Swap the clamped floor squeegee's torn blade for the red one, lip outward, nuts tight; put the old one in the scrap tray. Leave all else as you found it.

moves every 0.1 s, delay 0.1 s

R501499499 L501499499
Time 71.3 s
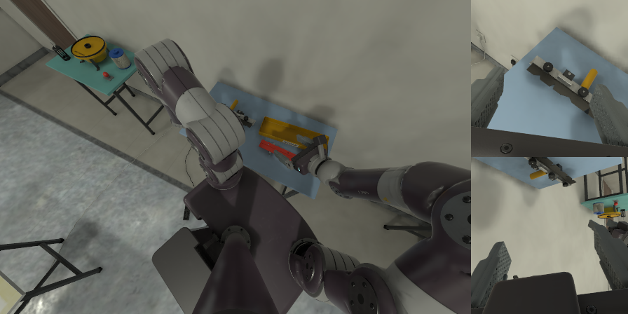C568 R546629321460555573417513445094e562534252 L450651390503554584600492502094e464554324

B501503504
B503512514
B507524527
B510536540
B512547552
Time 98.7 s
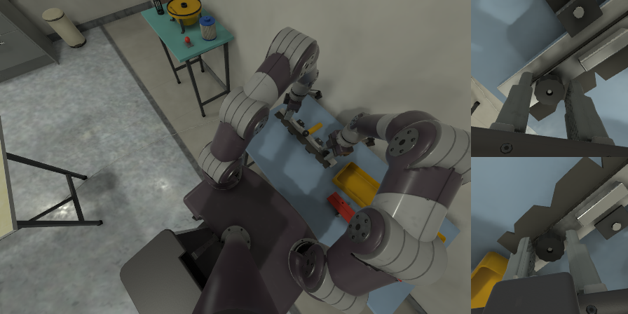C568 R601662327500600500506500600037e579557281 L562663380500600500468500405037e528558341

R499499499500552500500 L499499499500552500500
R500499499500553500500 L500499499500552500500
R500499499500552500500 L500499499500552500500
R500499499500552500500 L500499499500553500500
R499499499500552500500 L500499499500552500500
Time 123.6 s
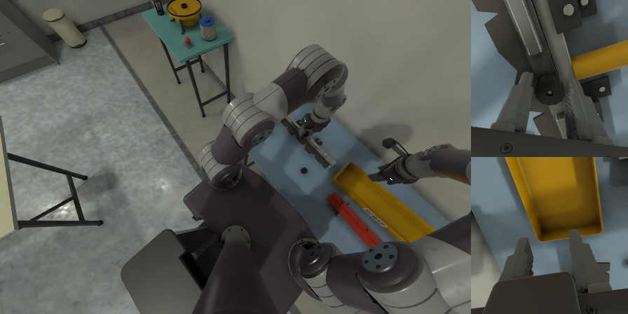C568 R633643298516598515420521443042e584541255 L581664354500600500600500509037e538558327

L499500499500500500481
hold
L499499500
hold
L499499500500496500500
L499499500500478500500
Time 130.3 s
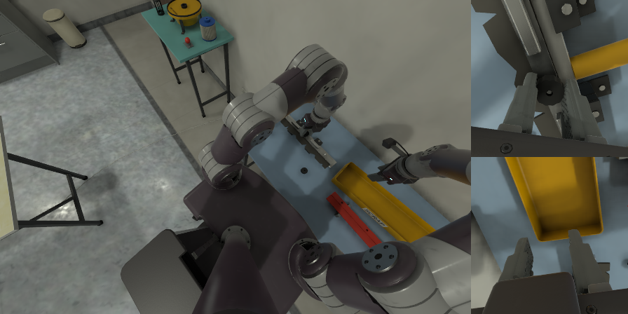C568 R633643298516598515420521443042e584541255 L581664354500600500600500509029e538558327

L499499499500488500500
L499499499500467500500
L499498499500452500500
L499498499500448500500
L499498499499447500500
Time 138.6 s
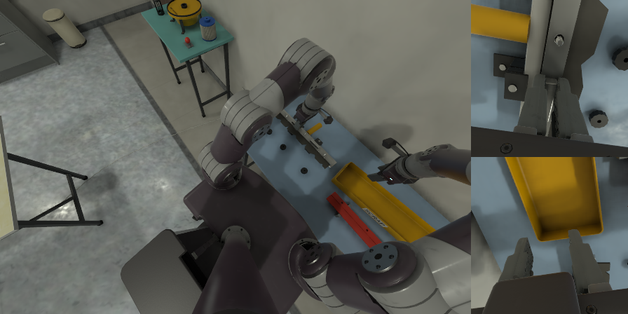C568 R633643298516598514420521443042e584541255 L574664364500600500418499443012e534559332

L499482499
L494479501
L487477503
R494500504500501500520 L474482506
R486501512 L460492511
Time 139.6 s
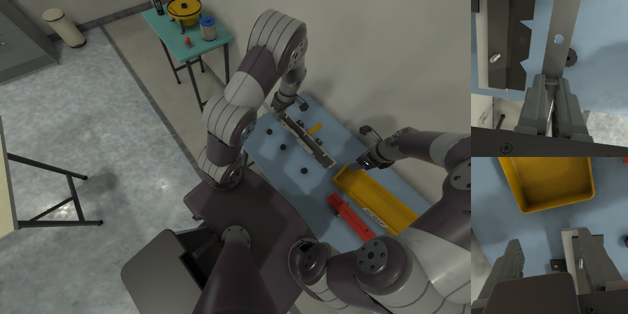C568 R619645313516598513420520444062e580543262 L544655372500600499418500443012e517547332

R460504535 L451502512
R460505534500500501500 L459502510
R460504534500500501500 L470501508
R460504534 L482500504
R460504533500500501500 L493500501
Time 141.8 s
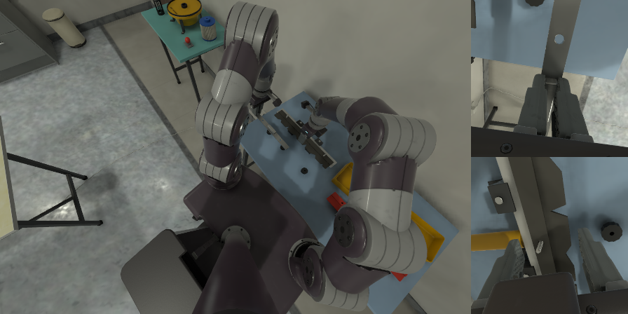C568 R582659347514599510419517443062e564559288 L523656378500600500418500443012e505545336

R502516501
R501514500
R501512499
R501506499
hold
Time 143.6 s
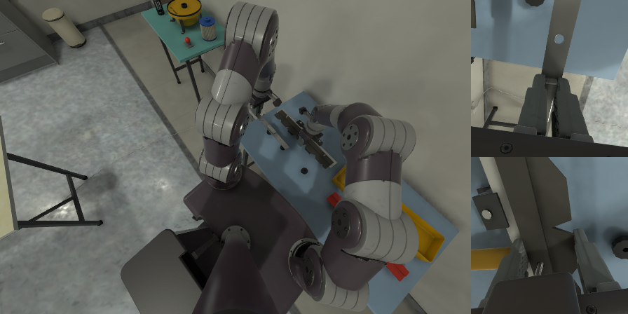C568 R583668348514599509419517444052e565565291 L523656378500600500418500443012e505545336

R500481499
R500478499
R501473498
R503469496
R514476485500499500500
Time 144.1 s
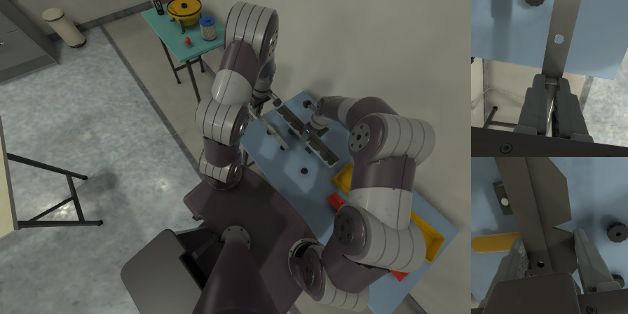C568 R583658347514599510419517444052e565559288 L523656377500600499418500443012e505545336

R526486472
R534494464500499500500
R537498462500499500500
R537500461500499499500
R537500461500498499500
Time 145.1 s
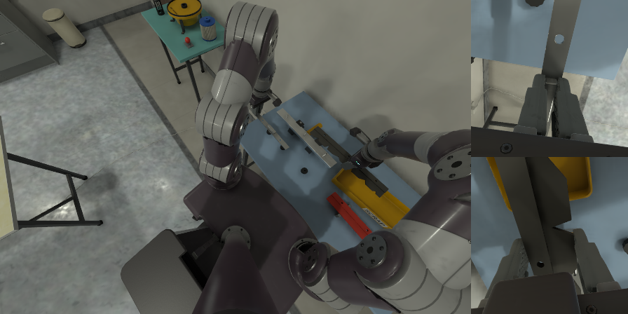C568 R620652311514598512422518440052e581547266 L522656378500600499418500443012e505545336

R539501460500499499500
R538501461500499499500
R537502461500498499500
R538502461
R538502460500499499500
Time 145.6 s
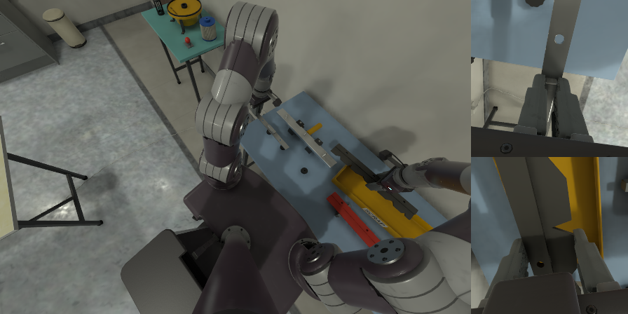C568 R640653291514598513424519437052e591547256 L522656378500600500418500443012e505545336

R538502461500499499500
R537504462500499499500
R530512468499499500500
R522520476498499501500
R512523486497500502500
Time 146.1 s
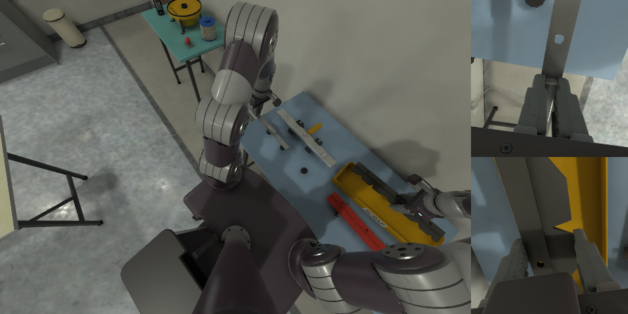C568 R658656273514598513426519436052e603552247 L522656378500600500418500443012e505545336

R504520494497500503500
R500512498
hold
hold
hold
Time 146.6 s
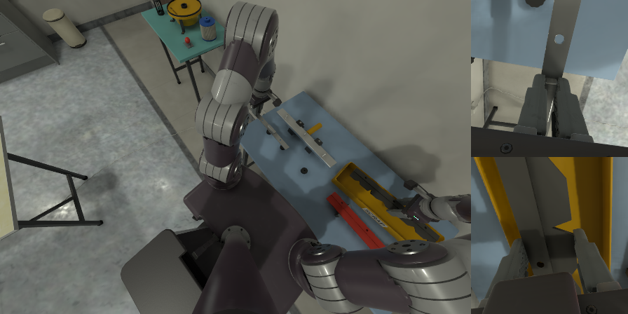C568 R661665269510599509425514435052e609559248 L522656378500600500418500443012e505545336

hold
hold
R499499500
hold
R499499500
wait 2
R498510499498500502500
R497521498496500505500
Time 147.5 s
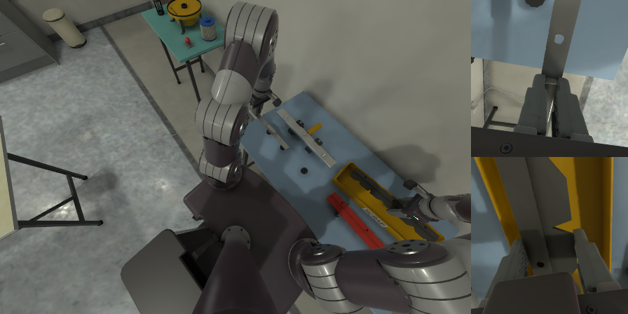C568 R661665270510599509425514435052e609559248 L522656378500600500418500443012e505545336

R498525499495500506500
R498522499496500504500
R498517499498500502500
R498512499
R499506499
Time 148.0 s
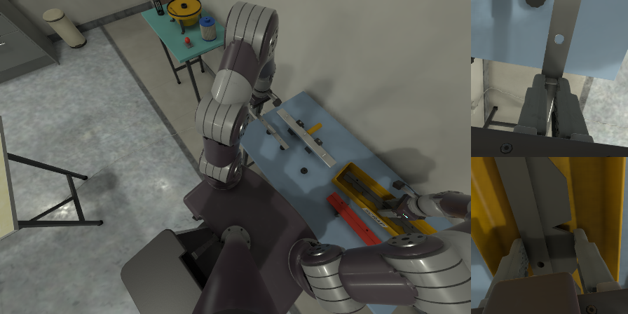C568 R660677269502600502425503434052e615568251 L522656378500600500418499443012e505545336

hold
hold
R499499499500500500511
hold
hold
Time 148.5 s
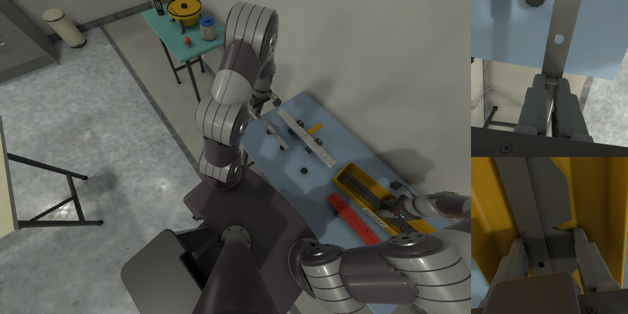C568 R660679269502600502425503434053e616570252 L522656378500600500418500443012e505545336

hold
R500497500
R500488500
R499477500
R499467499
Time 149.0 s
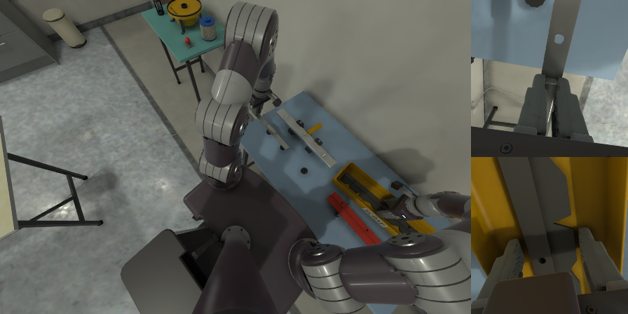C568 R660677269502600502425503434063e615568251 L522656378500600500418500443012e505545336

R499459499501501499508
R496455496502502498500
R491457491502503497500
R481471481502503497500
R470486472502503498500
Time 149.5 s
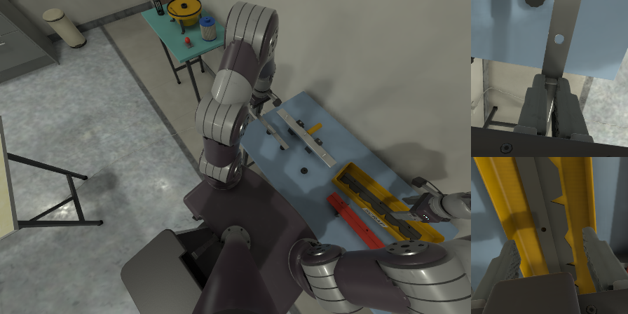C568 R659656267506600504423507436071e606554247 L522656378500600500418499443012e505545336

R465495466502503498500
R464499465502503498500
R464500466502502498500
R465502467502502498500
R471510473502502498500
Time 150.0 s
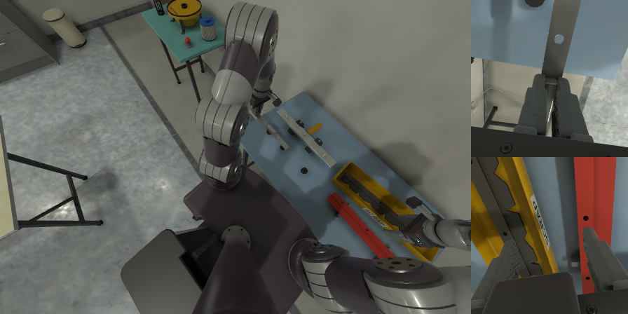C568 R641653251511599508421514441071e592542236 L522656378500600500418499443012e505546336

R478518480501502499500
R487521488
R494519494
R498511497
hold
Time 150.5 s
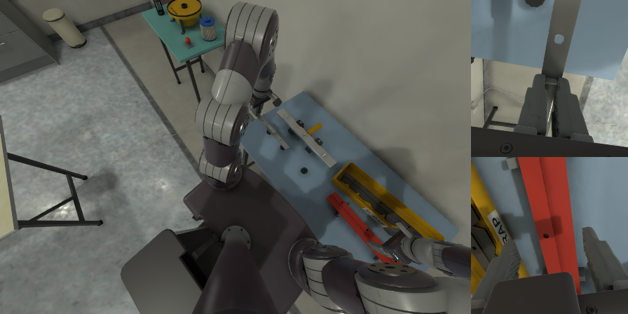C568 R632661242513599510420517443071e591544232 L523656378500600500418500443012e505546337

hold
hold
R499510500500500500493
R499520500500501500500
R501521500
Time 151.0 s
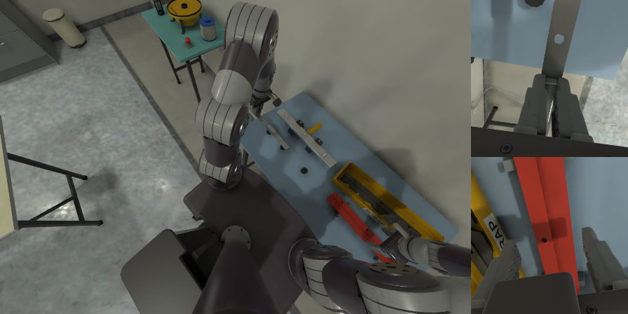C568 R632663241513599510419517443070e592546232 L523656378500600500418500443012e505546337

R501518500
R501516501
R501514501
R500508500
hold
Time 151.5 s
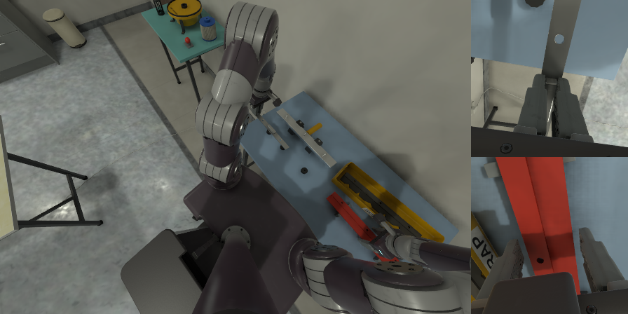C568 R633674242513599510419516444064e598554233 L522656378500600500418500443012e505546336

hold
hold
R499500500500500500477
hold
R500499499
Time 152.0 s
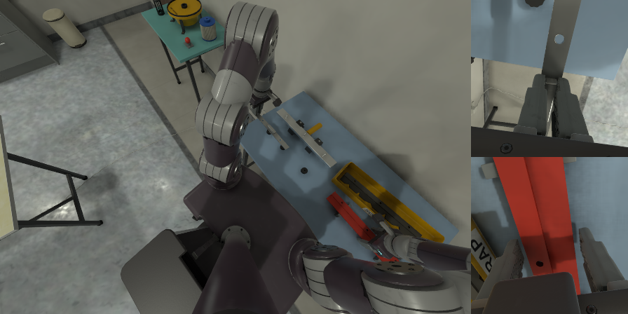C568 R632675242513599510419516444055e598555233 L523656378500600500418500443012e505546336

hold
R500497500
R499489500
R499480499
R500474500
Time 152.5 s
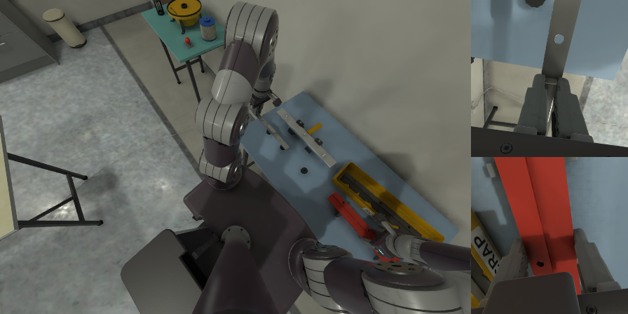C568 R632672242513599510419516444052e597553233 L522656378500600500418499443012e505546336

R501470501
R501463506
R499459513
R492469527
R485483540
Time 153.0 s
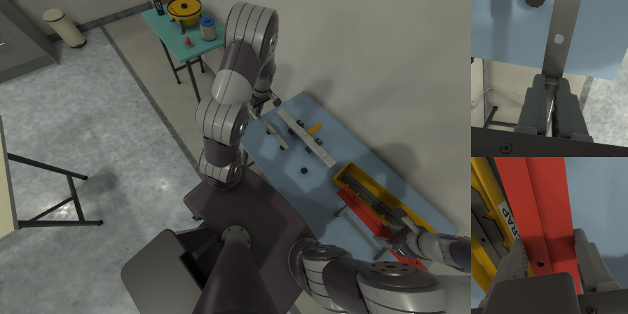C568 R633656245514599509419517444052e588540234 L522656378500600500418499443012e505546337

R482492546
R481496547
R480497548
R479497548
R479497548
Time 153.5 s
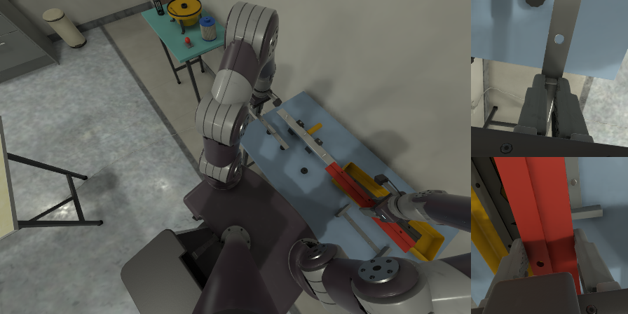C568 R623651271514599509419516444052e581537244 L522656378500600500418500443012e505546336

R479498548
R478498547
R477499547
R477499546
R477499546
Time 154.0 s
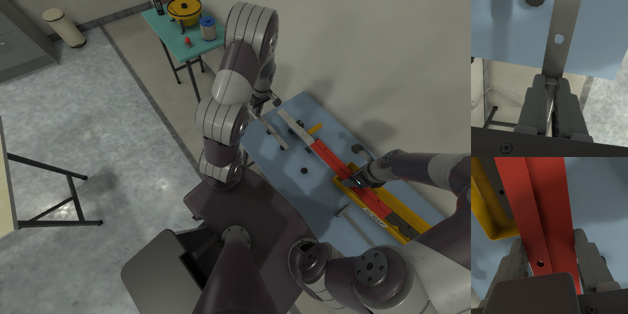C568 R611650297514599509419516444052e577539256 L522656378500600500418500443012e505545336

R476500545
R475501545501500500500
R474501545
R474501545
R474501545
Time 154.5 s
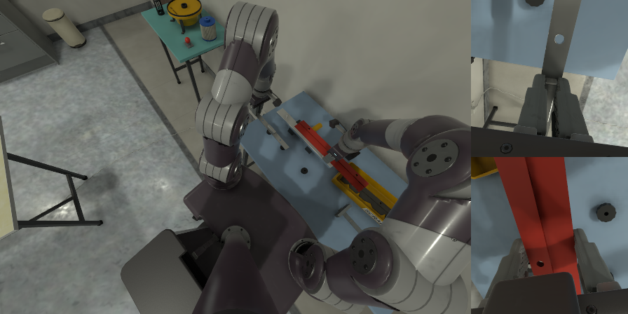C568 R598650322514599509419517444052e571544270 L522656378500600500418500443012e505545336

R474501544
R475501542
R476503540
R481509531
R488516520
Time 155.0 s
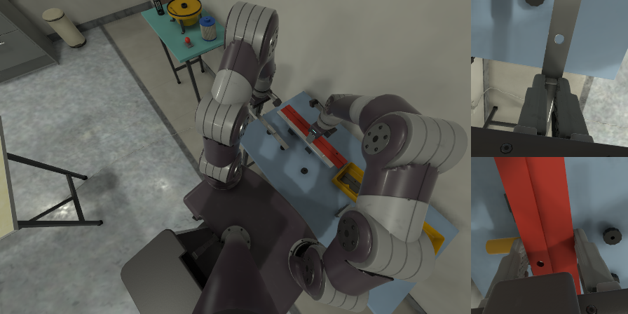C568 R585652344514599509419517444052e565553283 L523656378500600500418500443012e505545336

R494519509
R498517502
R499510499
hold
hold
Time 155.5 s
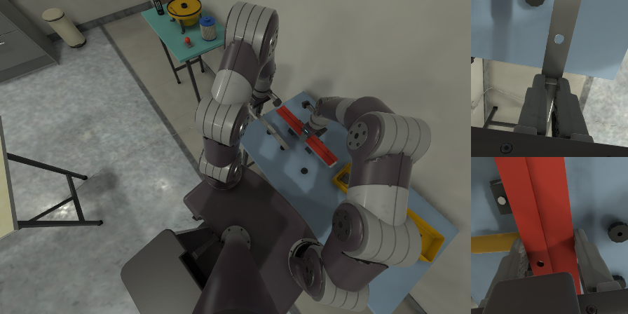C568 R583660348514599510419517444052e564560289 L523656377500600500418500443012e505545336

hold
R500499499
hold
hold
R501499498
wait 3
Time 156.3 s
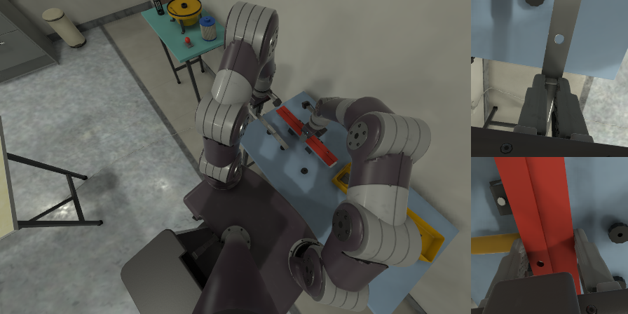C568 R583660348514599510419517444052e565560289 L523656377500600500418500443012e505545336

R499500498
R499502498
R500503498
R500504498
R500505498
R500504499
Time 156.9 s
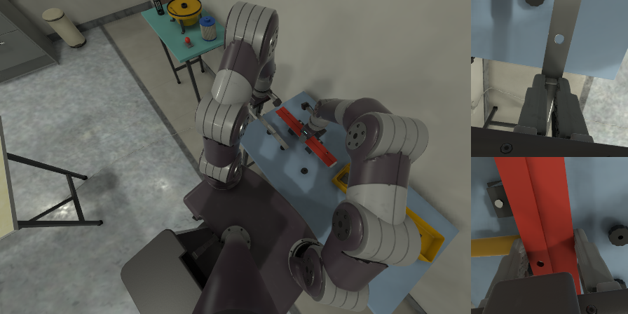C568 R583661348514599510419517444052e565561289 L523656377500600500418500443012e505545336

R500504499
R500504499
R500504498
R499504498
R499504498
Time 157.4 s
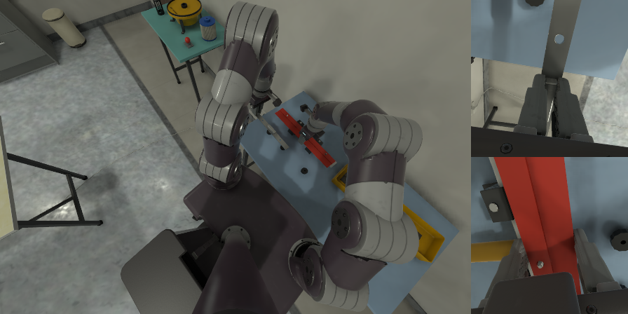C568 R583665348514599510419517444052e565563290 L523656377500600500418500443012e505545336

R500504499
R500504499
R500504499
R500503499
hold
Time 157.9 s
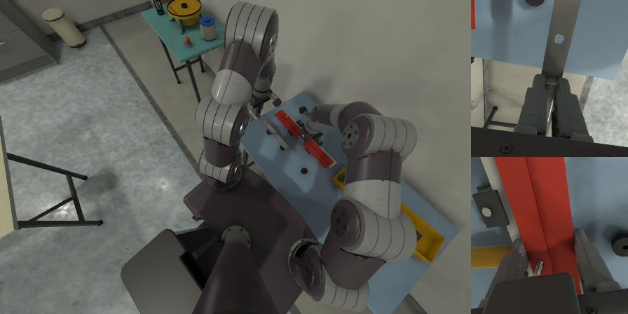C568 R583668348514599510419517444052e565565292 L523656377500600500418500443012e505545336

hold
hold
R500500498499500500513
hold
R504500501
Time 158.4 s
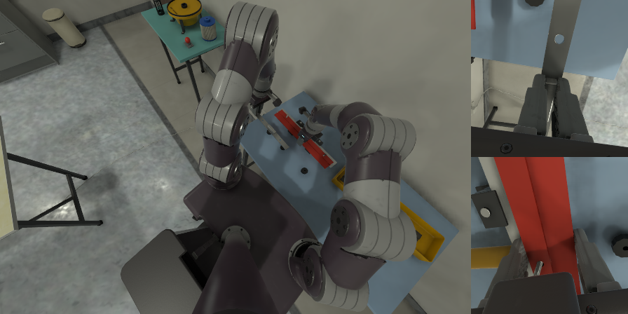C568 R582668348513599509419516444062e565565292 L523656378500600500418500443012e506546336

R502501500500500500500
R501500499
R500491499
R498481497
R496472496
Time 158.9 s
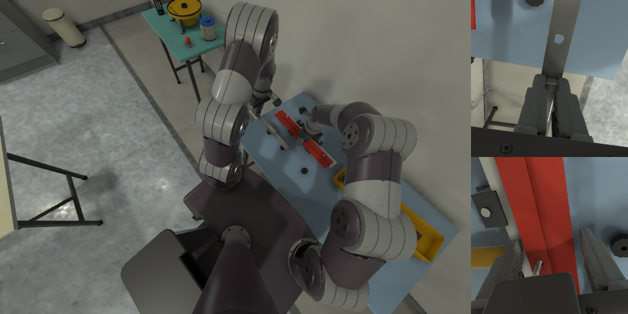C568 R583668348514599510419517444065e565564291 L523656378500600500418500443012e506546336

R496467494
R500463490500498500500
R508463485499495499500
R521473477499491499500
R533487470498487499500
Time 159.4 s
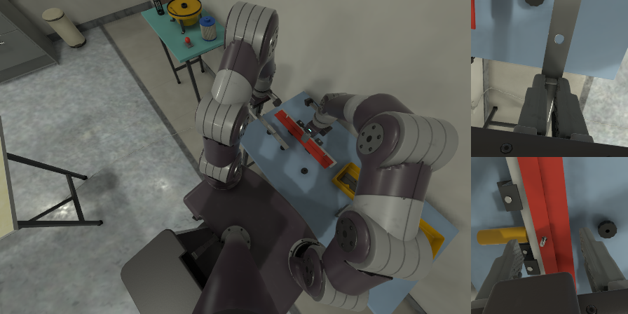C568 R583649344514598510421518441065e564552283 L523656378500600499418500443012e505545336

R538494467498485498500
R538495466498484497500 L502498498
R538495466498485497500 L510498496
R538496466499485498500 L520497493
R538496465499485498500 L532496489
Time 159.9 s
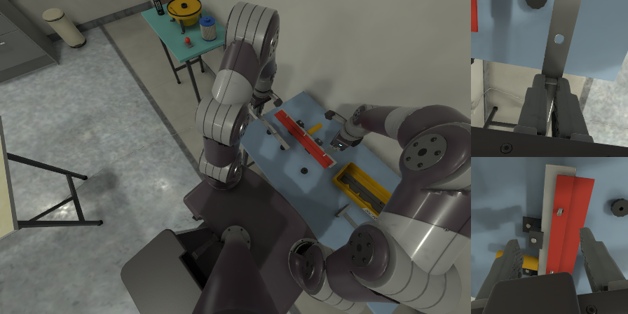C568 R602645328515598512441518421065e572545271 L524656377500600500418500443012e506546336

R537496464498485497500 L541496486
R536497464498485497500 L545496486500500499500
R535497464498485497500 L546495486
R534497464498485497500 L547495485
R531497467498487497500 L547496484
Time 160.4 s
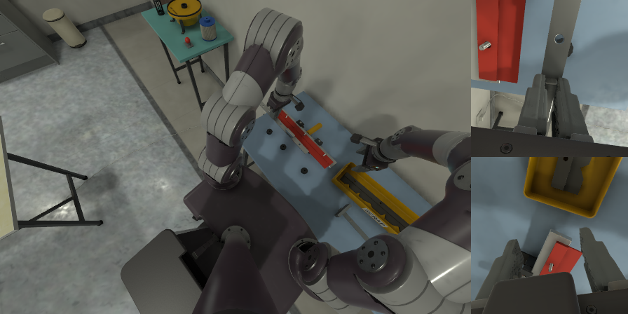C568 R622643309515598514466518408065e580542261 L546655372499600500418499442012e517547333

R525498474498490498500 L547496485
R517499482499493498500 L544496486
R508499491 L537499489
R501499497499499499500 L527504492
L515509496
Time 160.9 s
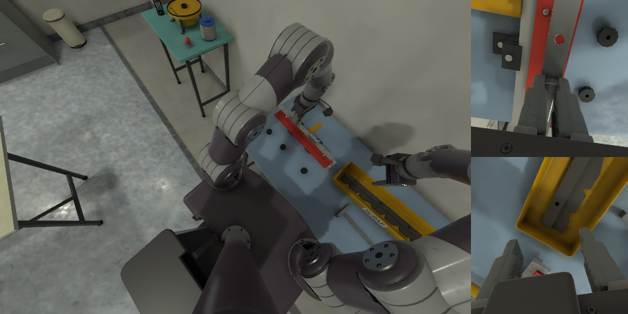C568 R633643298516598515483518403065e584541255 L568654365499600500418499442012e529552330

R499499500500500500500 L506512498
L501508499
hold
hold
hold
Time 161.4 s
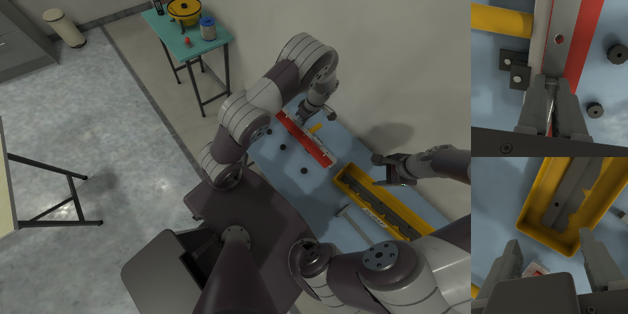C568 R633643298516598514483517403065e584541255 L574659364500600500418500442012e533555331

hold
hold
hold
R498499500
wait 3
L499500499
L499502500
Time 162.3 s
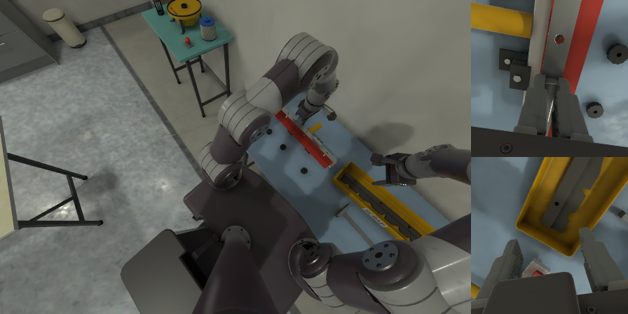C568 R633643298516598514483517403065e584541255 L574659364500600500418500442012e533555331

L499503500
L499503500
L499503499
L500503499
L500504499
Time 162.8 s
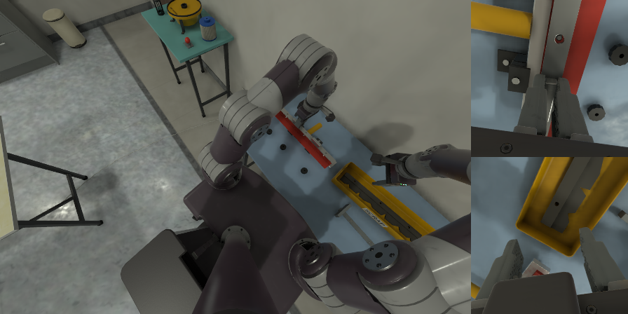C568 R633643298516598514483517403065e584541255 L573661364500600500418500442012e533557331

L499504499
L499504499
R499499499 L499503499
L499503500
L499504500
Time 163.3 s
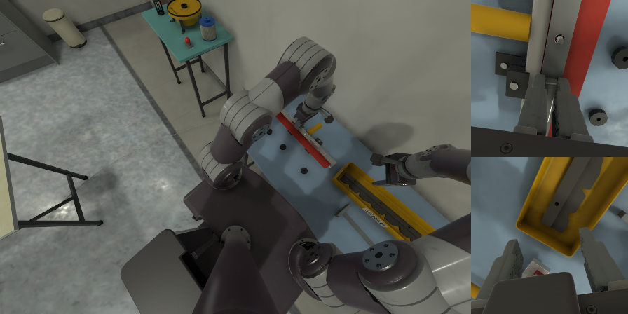C568 R633643298516598514483517403065e584541255 L574664364500600500418500442012e534558332

L499503499
hold
hold
hold
L499500500500500500518
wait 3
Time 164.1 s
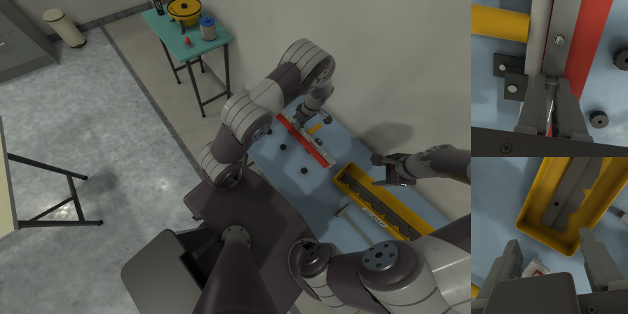C568 R633643298516598514483517403065e584541255 L574665364500600500418500443012e535559333

hold
hold
hold
hold
L500497499
L500488499500499500500
